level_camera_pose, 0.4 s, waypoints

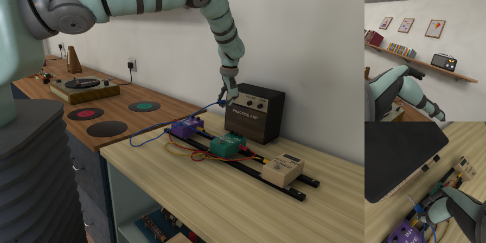R 150 319 957, -43 77 48, 51 64 -57, 8, tips 13 28 105, 17 49 106, 3 48 106. L -578 57 1098, 98 14 14, 7 41 -91, 81, tips 13 10 103, 18 -89 104, 3 -89 105. Camera 1234, 0 39 92, 100 0 0
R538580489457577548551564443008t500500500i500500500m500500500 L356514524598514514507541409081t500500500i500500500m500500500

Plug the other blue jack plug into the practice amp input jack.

R539580490456577547554564445000t500517494i501489495m500492496 L355514525598514514507541409081
